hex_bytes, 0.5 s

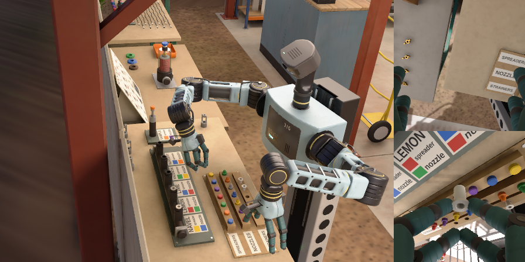R 63 1047 1409, 39 90 -17, 39 0 92, 13, tips 19 -13 130, 19 16 131, -19 6 127, -19 -6 127. L 235 950 976, 0 100 0, -45 0 89, 112, tips 19 66 131, 19 -66 131, -19 -66 131, -19 66 131. Base. Camera 2076, 2 54 84, 100 -5 0

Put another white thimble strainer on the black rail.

B956CD65E7FB7FB7FEFFF8008008008008008008008008008007F180D800800800800800800000800800800800800800800800800800800800800800800
